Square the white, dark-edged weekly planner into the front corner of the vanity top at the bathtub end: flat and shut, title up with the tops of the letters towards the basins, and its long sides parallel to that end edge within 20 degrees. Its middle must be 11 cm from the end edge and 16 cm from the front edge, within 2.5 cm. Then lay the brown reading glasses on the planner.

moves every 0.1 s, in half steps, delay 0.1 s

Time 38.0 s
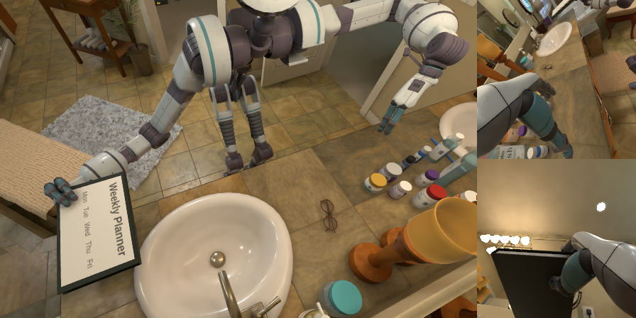C556 R369672318580477444481403513021t522537652i530578654m506579654e396720431 L646661401512599498568493573119t521514652i530370654m506370654e673616530

R437568481498496499500
R464542487
R486516491500498500500
R499504496
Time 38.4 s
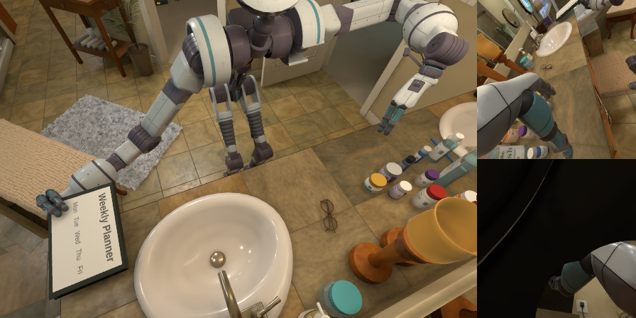C556 R357684316581477447481403513021t522537652i530578654m506579654e389712418 L646661401513599498568493573119t521514652i530370654m506370654e673616530

hold
hold
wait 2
R501496498
hold
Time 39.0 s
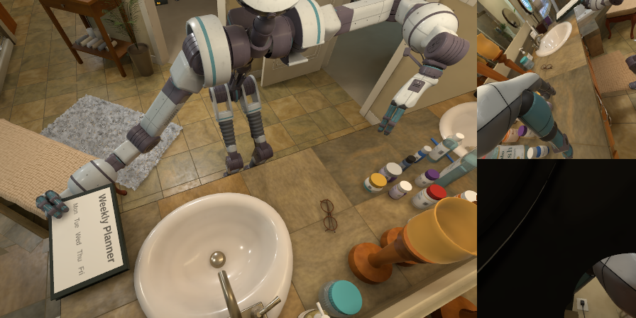C556 R357685315582478447482403512021t522537652i530578654m506579654e389711417 L646661401513599498568493573119t521514652i530370654m506370654e673616530

hold
hold
R500508500
R500518500497502497500
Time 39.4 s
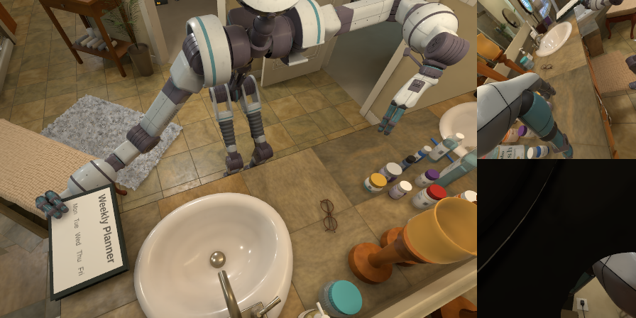C556 R357685315582478447482402512021t522537652i530578654m506579654e389711417 L646661401513599498568493573119t521514652i530370654m506370654e673616530

R500530500498504495500
R498538499498506495500
R500536500
R500524500
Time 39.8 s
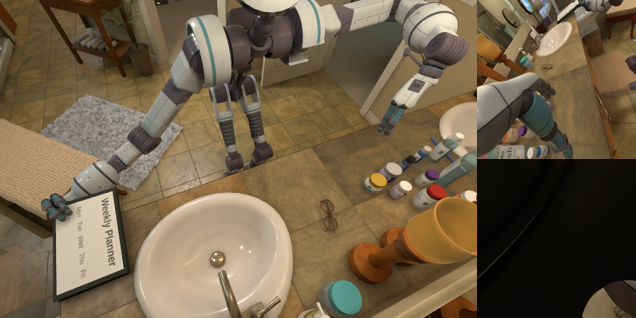C556 R357692315580477444481403513021t522537652i530578654m506579654e390712416 L646661401513599498568493573119t521514652i530370654m506370654e673616530

R500516500
R500512500500500500500t503524493i499484495m500491497
R500506500t501508498i500495499m500497499
Rt499500500i500501500m500501500
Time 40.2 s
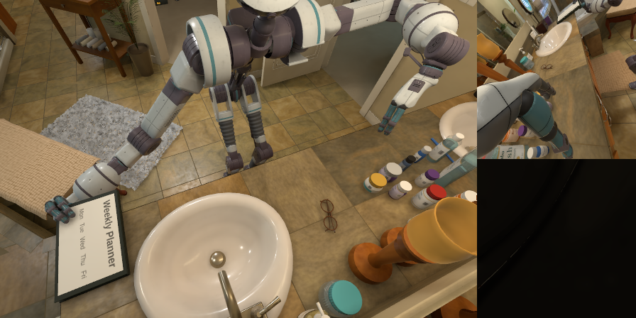C556 R357696315580476444481403513021t522537652i530578654m506579654e390712415 L646661401513599498568493573119t521514652i530370654m506370654e673616530

R502500501498500499500t500500499
R502498501i500502500m500502500
Rt500501499m500502500
Rt501500500i500504500m500504500
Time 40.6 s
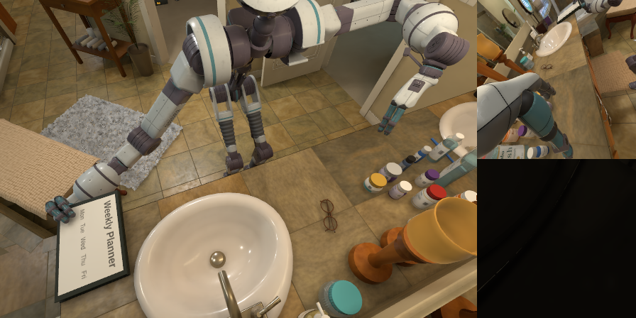C556 R357696315580476445481403514027t521533653i530580654m506580654e390712414 L646661402513599498568493573119t521514652i530370654m506370654e673616530

Rt500496500i500507500m500507500
Rt500492500i500510500m500509500
Rt500492500
Rm500504500
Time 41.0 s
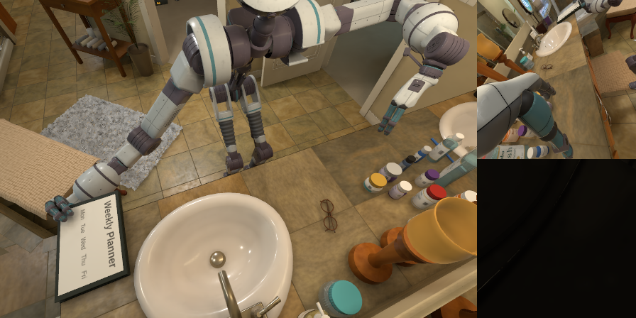C556 R357696315580476445481403514038t521529653i530586654m506587654e390712414 L646661402513599498568493573119t521514652i530370654m506370654e673616530

Rt500499500
R499502504i500501500
R493500521
R484500543e501510532
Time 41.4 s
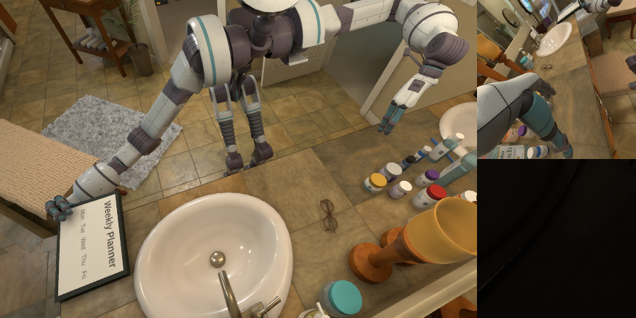C556 R356696315580476445481403514046t521524653i530591654m506591654e390712414 L646661402512599498568493573119t521514652i530370654m506370654e673616530

R476500572e500514553
R476496589e500516570
R490488586
R509478569
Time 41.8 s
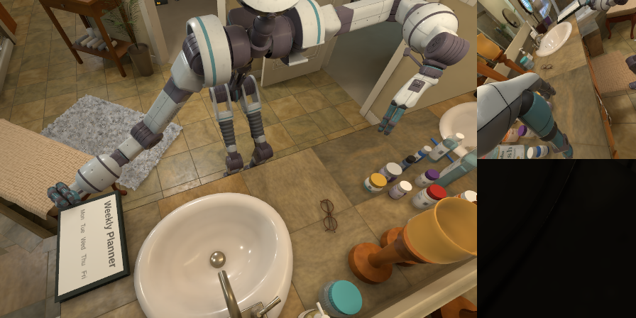C556 R352695330580477444481403514046t521524653i530591654m506591654e390714425 L646661402512599498568493573119t521514652i530370654m506370654e673616530

R527470544
R537466522
R536472494
R531484473
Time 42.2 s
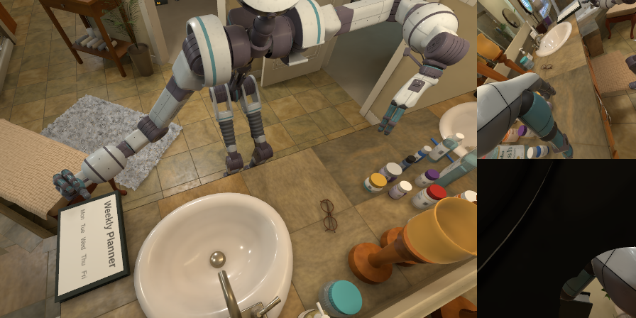C556 R358689338580477444481403514046t521524653i530591654m506591654e393718438 L647661402512599498568493573119t521514652i530370654m506370654e673616530

R529494449e515508465
R530500434
R529500425
R531500426t499500501
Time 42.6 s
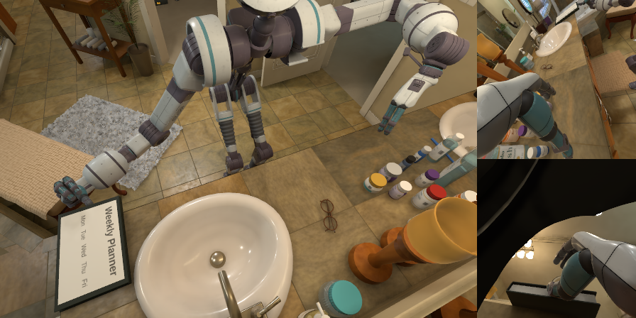C556 R363688328580476445481403514046t522525653i530591654m506591654e395720434 L646661402513599498568493573119t521514652i530370654m506370654e673616530

R527500435
R523500449t498499501
R515500465e508502471
R507498479
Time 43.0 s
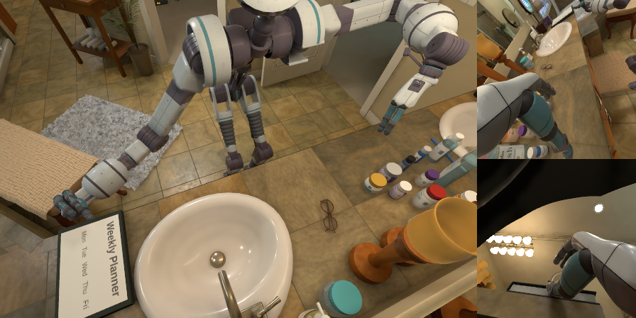C556 R368688316580476445480403514046t522525654i530591654m506591654e396719424 L646661402513599498568493573119t521514652i530370654m506370654e673616530

R499490504
R490482528
R483478543
R483480541
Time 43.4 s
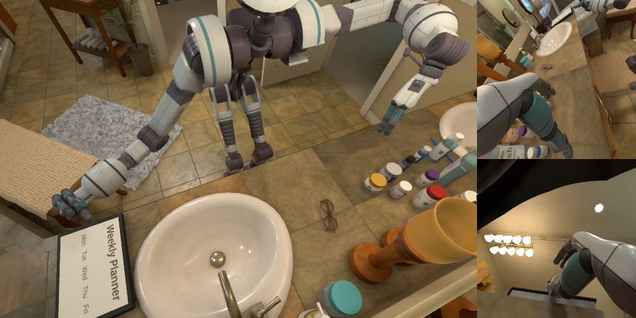C556 R368686316580476445481403514046t521524654i530591654m506591654e396719425 L646661401512599498568493573119t521514652i530370654m506370654e673616530

R491488526t501500499
R497496509
hold
hold
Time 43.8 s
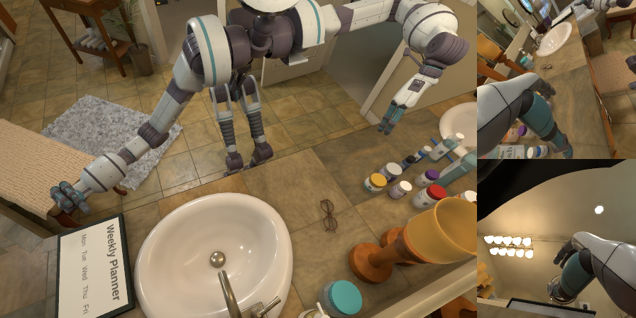C556 R366683322580476444481403514046t521524653i530591654m506591654e395719430 L646661402512599498568493573119t521514652i530370654m506370654e673616530

hold
hold
R500502500
hold
hold
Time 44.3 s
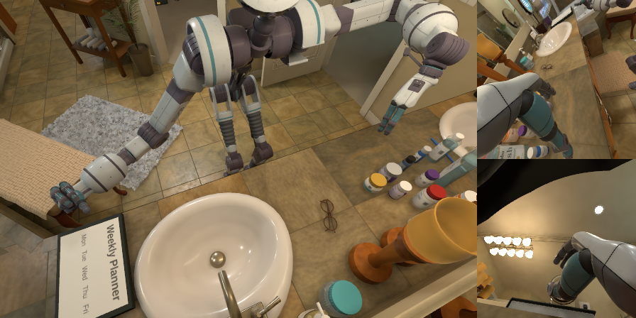C556 R366683322580476444481403514046t521524653i530591654m506591654e395719429 L646661402512599498568493573119t521514652i530370654m506370654e673616530

hold
R500496500e497494503 L500496500
R500484500e479474516 L500484500e499478502
R500468500498500499500e466448524 L500468500e499460502
R500454500e461432524 L499454502498500499500e499450504
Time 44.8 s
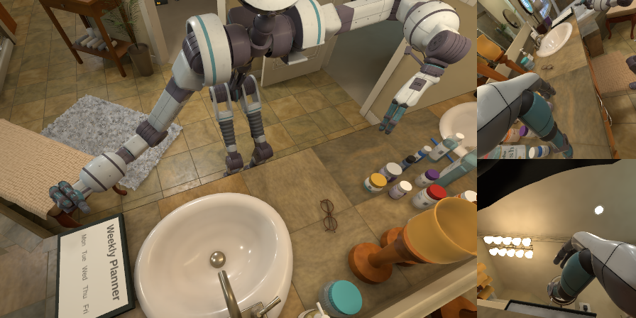C556 R366682322580476444481403514046t521524653i530591654m506591654e393717431 L647659401512599498568493573119t521514652i530370654m506370654e673614530

R500444500e464428523 L500440500e499448504
R502444501500500500500e467430520 L500440500e500452500
R501448498e476436515 L500448500e500456500
R501456498e482442508 L500454500e499460502
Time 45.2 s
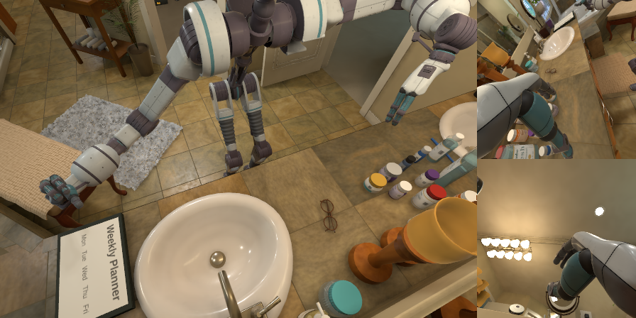C556 R366670322580475445480403515046t521524653i530591654m506591654e386703435 L646648402513599497568494573119t521514652i530370654m506370654e673604530

R500458500500500500500e485444507 L500458500e499462502
R500458500e485442507 L500456500498500499500e499464502
R499458502e485442507 L499456502e499466502
R499456502e482440508 L499454502e500470500
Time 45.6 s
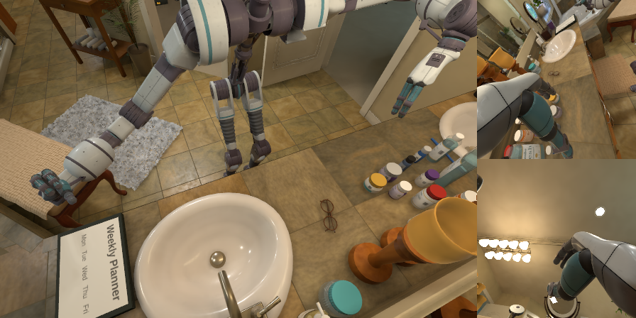C556 R366661322579475445480403516046t521524653i530591654m506591654e383691437 L647638402513599496568494573119t521514652i530370654m506370654e673596530

R500460500e482440508 L500460500e501474496
R500466500e480440508 L501468498e502480494
R499478502502500501500e482444508 L501480498502500501500e501488492
R499492502504500501500e481456510 L501496498504500501500e501498492
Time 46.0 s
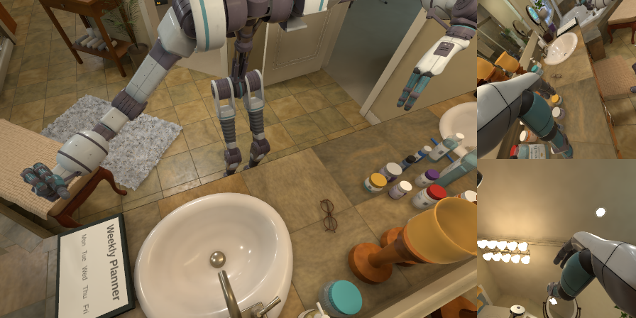C556 R366652322579475445480403516046t521524653i530591654m506591654e379679439 L646629402513599496568494573119t521514652i530370654m506370654e673590530

R499502502e485474507 L500516500e502510490
Re492494505
hold
hold
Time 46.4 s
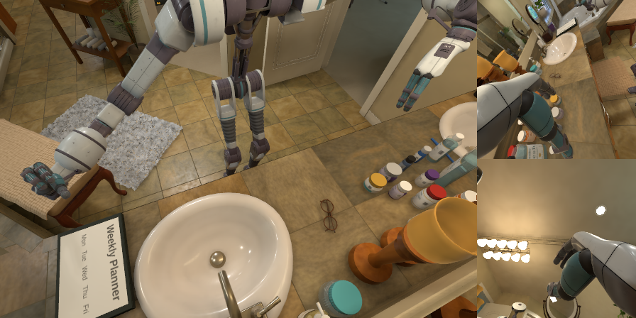C556 R366652322579476444480403514046t521524653i530591654m506591654e377673440 L647630401512599498568493573119t521514652i530370654m506370654e673591529

R500498500502500501500t500499500i500501500m500502500
R511502500506504506500t500496500i500505500m500505500
R530506498514508516500t500492500i500508500m500508500
R563512495525514526500t500491500i500508500m500508500
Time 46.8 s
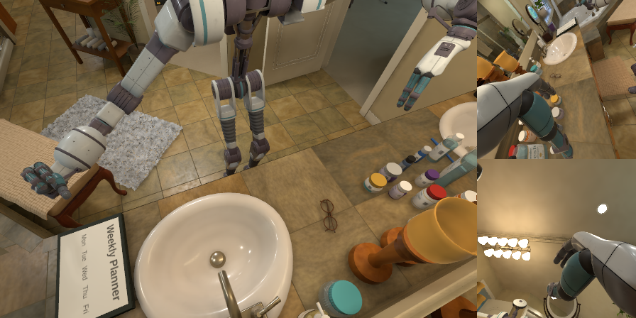C556 R367653322579480442484402511052t521522653i530594654m506594654e376673442 L646630402512599498568493573119t521514652i530370654m506370654e673590529

R594514493529518536500
R621516495532518541500
R638514494529516542500i500501500e479470593
R646514495524516540500
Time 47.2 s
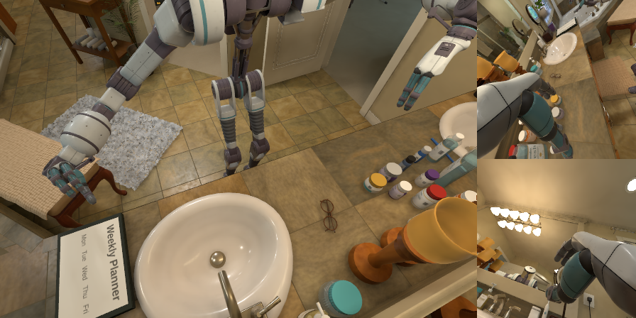C556 R388657319573513433509401490066t521515653i530600654m506601654e371668459 L646629402512599498568493573119t521514652i530370654m506370654e673590529

R648514496521514537500
R648514496518512532500
R648512496515510529500
R648514496513508528500
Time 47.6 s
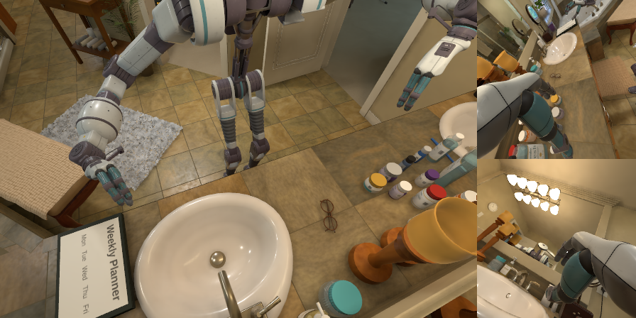C556 R414661318561538431530408475066t521514653i530601654m506601654e367662470 L646630402512599498568493573119t521514652i530370654m506370654e673591529

R648516496510506525500
R646516495507506522500
R646518497506504519500
R645518499504502518500
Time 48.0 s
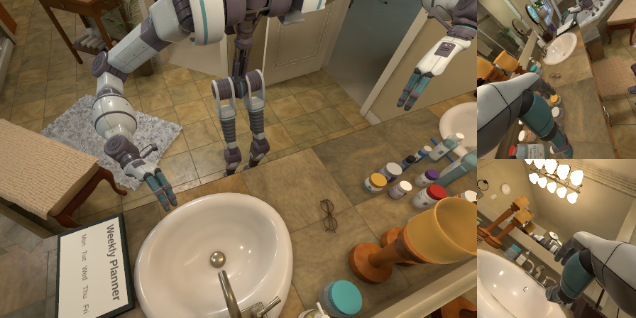C556 R444665316549553431544417466066t521514653i530601654m506601654e361654464 L646630402512599498568493573119t521514652i530370654m506370654e673591529

R644518501503502516500
R639516503502500513500
R634516506500498511500e512498390
R626514505500496511500e517498387
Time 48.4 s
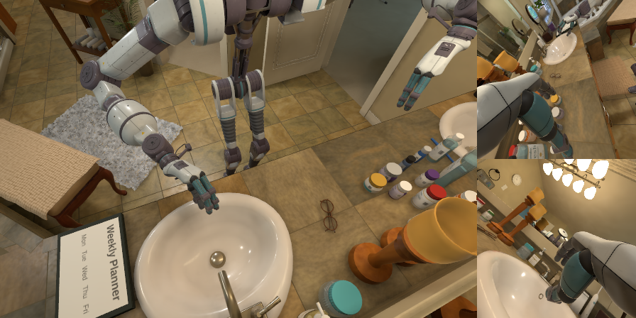C556 R477670316541561432553423463066t521514653i530601654m506601654e359651445 L646629402512599498568493573119t521514652i530370654m506370654e673591529

R619514507501496509500e529510396
R614512507503494510500e541526409
R610510508502492511500e551534416
R608506507502490513500e558536421
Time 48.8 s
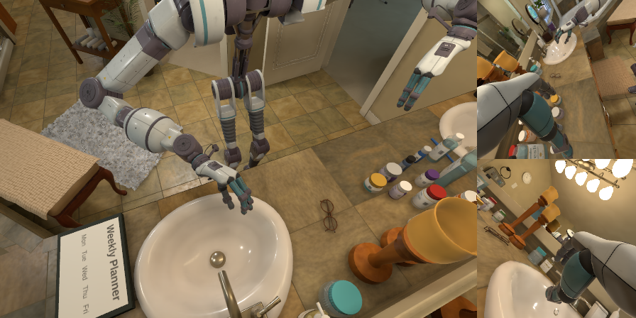C556 R502673317538564434559428464066t521514653i530601654m506601654e365654424 L646630402512599498568493573119t521514652i530370654m506370654e673591529

R608504507503488516500e563534419
R611502506504484518500e571532415
R614500507505482523500e580532414 L500502500500500500500
R623496508503480527500e598536410
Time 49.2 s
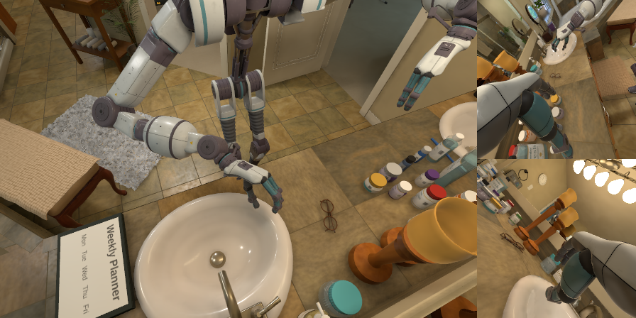C556 R524675319535570438570436468066t521514653i530601654m506601654e379663408 L646630402512599498568493573119t521514652i530370654m506370654e673591529

R630494511504478531500e620542409
R635496510504474537500e644546414
R637496509504472542500e667546420 L503498499
R633500508505472544500e681540429
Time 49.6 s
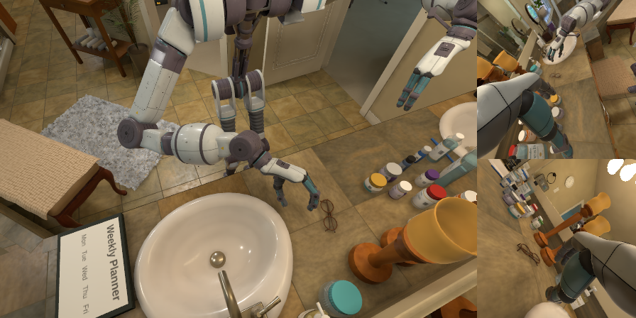C556 R547674321528577443585453477066t521514653i530601654m506601654e403672390 L646630402513599498568493573119t521514652i530370654m506370654e673591529

R625512507508470548500e677512421
R600510504508474543500e639480422
R565510502507480532500
R531508503506490519500
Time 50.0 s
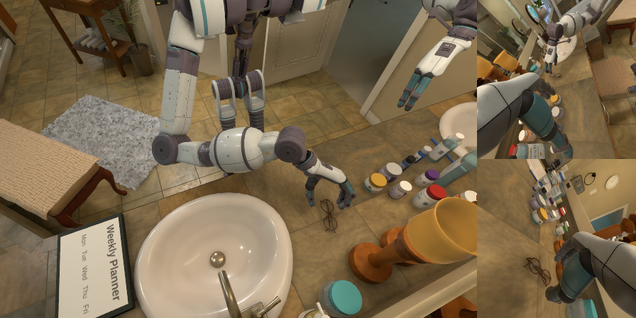C556 R573677322510587451599487496066t521514653i530601654m506601654e438675375 L647630401513599498568493573119t521514652i530370654m506370654e674591529

R508504501 L495500502
hold
hold
hold
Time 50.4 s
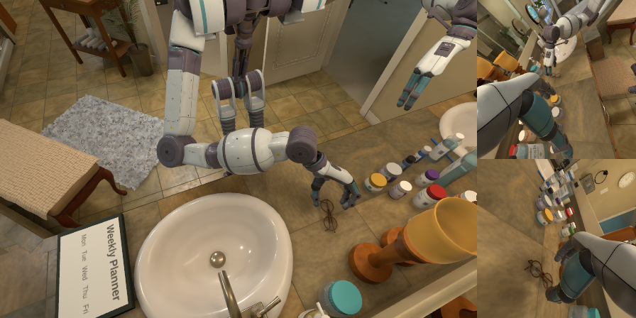C556 R576678323506588453600493499066t521514653i530601654m506601654e444672370 L646629402513599498568493573119t521514652i530370654m506370654e673590529

R500500500
R501504498
R506516496 L500498500
R512534491
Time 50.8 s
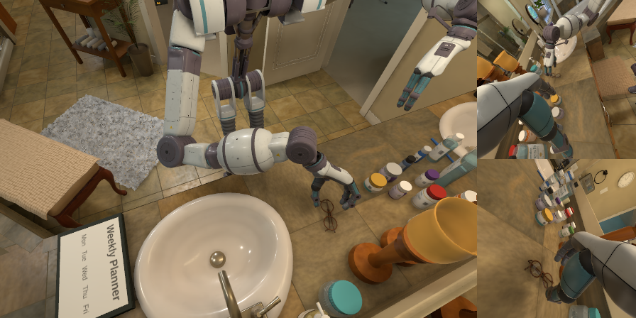C556 R576678322506588453600492499066t521514653i530601654m506601654e444672370 L646630402512599498568493573119t521514652i530370654m506370654e673591529

R515550488500502500500
R513560488
R507554492
R502542494 L500500500
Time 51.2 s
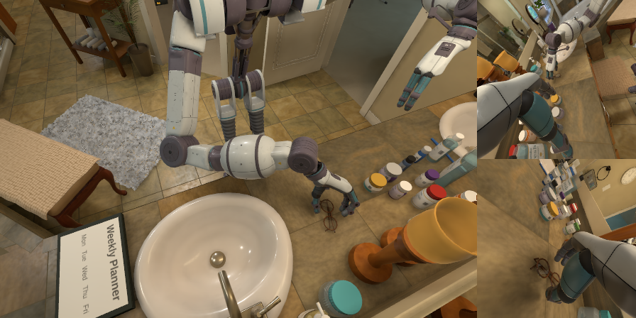C556 R579689320505588453600493498066t521514653i530601654m506601654e445675373 L647629402512599498568493573119t521514652i530370654m506370654e673591529

R499526497
R500516500
R500512500t501503500i500498500m500498500
Rt502506500i500495500m500495500
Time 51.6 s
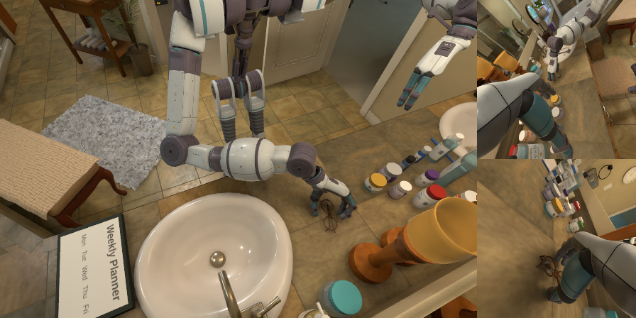C556 R579693320505588453600493498066t519515652i530601654m506601654e445676374 L646629402513599498568493573119t521514652i530370654m506370654e673591529

Rt502506501
Ri500495500m500495500
Ri500495500m500496500
Ri500495500m500496500
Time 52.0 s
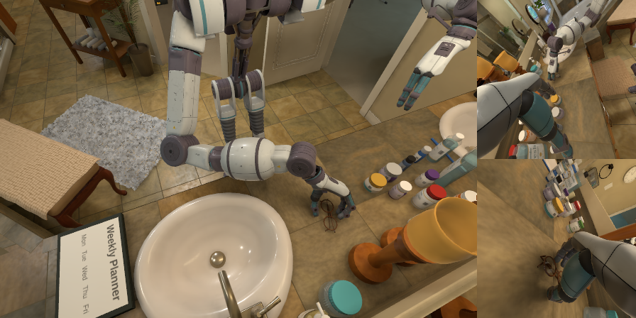C556 R578693320505588453600493498059t519516653i530597654m506595654e445676374 L646629402513599498568493573119t521514652i530370654m506370654e673591529

Rt503505500i500495500m500496500
Rt503506500i500495500m500496500
Ri500495500m500496500
Ri500495500m500496500
Rt503506500i500495500m500496500
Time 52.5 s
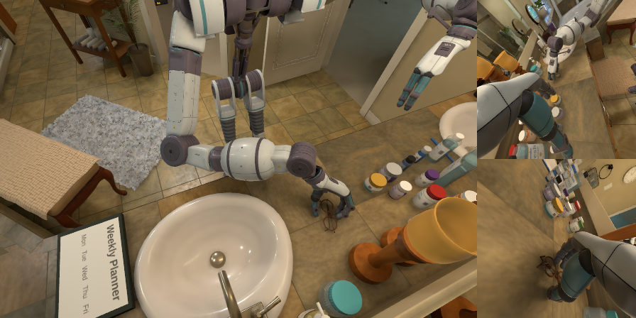C556 R579693320505588453600493498055t519517653i529594655m506590654e445676374 L646629402512599498568493573119t521514652i530370654m506370654e673591529

Rt503506500i500494500m500496500
Rt503507500m500496500
Ri501494499m500496500
Rt503507500i501493499m500496500
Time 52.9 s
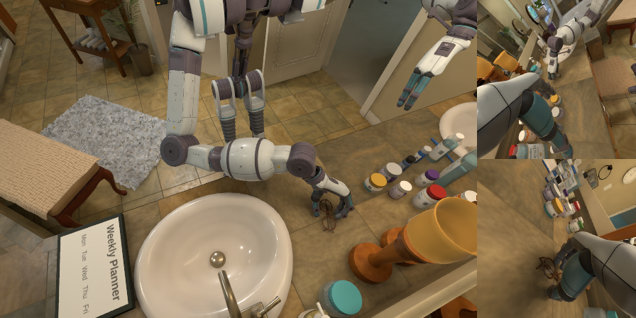C556 R579693320506588453600492498049t519519653i529591655m506585654e445676374 L646629402512599498568493573119t521514652i530370654m506370654e673591529

Rt503502500m500501500
Ri500495500
hold
Ri500495500
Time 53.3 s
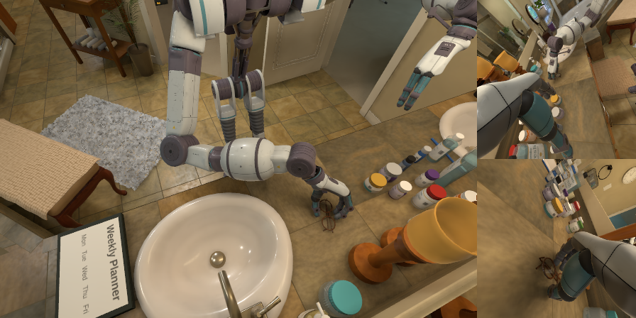C556 R579693320506588453600492498046t519519653i530587655m506584654e445676374 L646629402513599498568493573119t521514652i530370654m506370654e673591529

Ri500494500
Rt503505500i500498500
Rt503508500i500497499m500499500
Rt503512499i500495498m500498499
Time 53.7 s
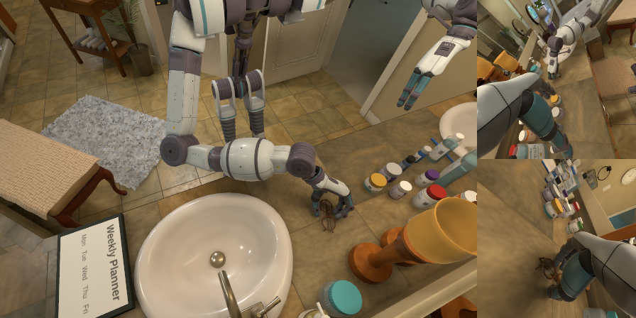C556 R579693320506588453600492498046t519519653i529585655m506585654e445676375 L646629402513599498568493573119t521514652i530370654m506370654e673591529

Rt503513499i500493498m500497499
R501510498i500492498m500497499
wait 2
R496502499
R490494498501502498500
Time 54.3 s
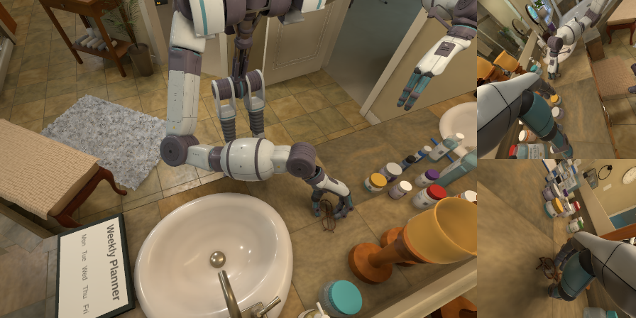C556 R579693320506588453600492498043t519521653i529585654m506584654e445676374 L646629402513599498568493573119t521514652i530370654m506370654e673591529

R470474494498510495500
R448456492496516494500
R416450487495526492500
R392456480491532488500
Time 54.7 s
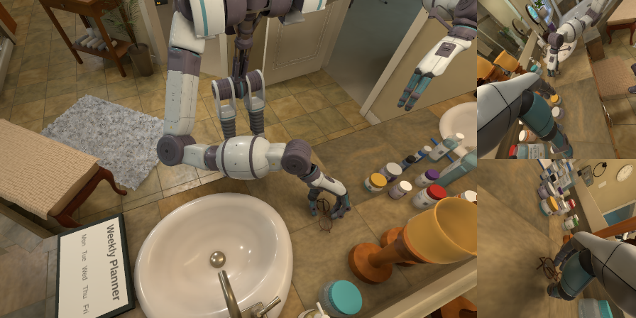C556 R573688319505587451599490492042t520522653i530585654m506583654e440677376 L647629401512599498568493573119t521514652i530370654m506370654e673590529

R378468473490538486500
R374476472491542488500t500510499m500498500
R372484471491542490500
R371486468493542491500
